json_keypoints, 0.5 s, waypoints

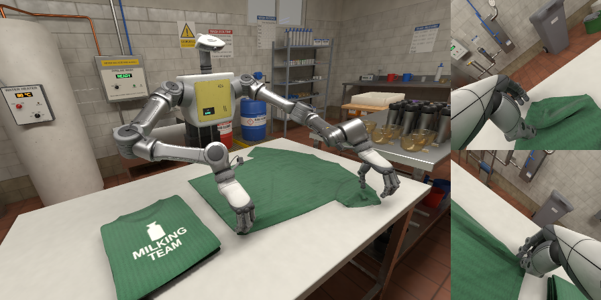R 740 -243 856, 0 0 -100, 100 1 0, 0, tips 18 49 132, 31 57 135, 7 60 135, -11 54 131. L 866 254 861, 4 1 -100, -100 -2 -4, 54, tips 13 -16 134, 24 -86 135, 6 -86 135, -11 -87 131. Base. Camera 1156 -512 1308, -82 44 -37, 50 86 -7
{"right": {"points": [739.8, -243.0, 976.4, 730.1, -243.5, 856.4, 750.1, -243.2, 856.4], "thumb": [18.5, 49.1, 131.8], "index": [31.4, 57.0, 134.5], "middle": [7.2, 60.4, 135.5], "ring": [-10.9, 54.2, 131.3]}, "left": {"points": [860.6, 253.5, 980.4, 828.5, 253.6, 859.0, 902.6, 254.8, 862.1], "thumb": [12.8, -15.6, 134.3], "index": [24.5, -86.0, 135.0], "middle": [6.3, -85.8, 135.2], "ring": [-11.3, -87.0, 131.1]}, "base": [0.0, 0.0, 0.000]}

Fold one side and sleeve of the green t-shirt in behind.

{"right": {"points": [738.8, -243.2, 981.2, 728.9, -243.8, 861.2, 748.9, -243.5, 861.2], "thumb": [21.6, 77.4, 116.8], "index": [21.2, 39.6, 126.7], "middle": [6.2, 47.9, 129.5], "ring": [-10.9, 54.6, 131.3]}, "left": {"points": [860.8, 253.8, 985.0, 830.0, 253.8, 863.3, 903.7, 254.9, 867.0], "thumb": [12.7, -15.7, 133.9], "index": [24.5, -86.1, 135.0], "middle": [6.4, -85.8, 135.2], "ring": [-11.2, -86.2, 131.7]}, "base": [-0.1, 0.1, 0.000]}
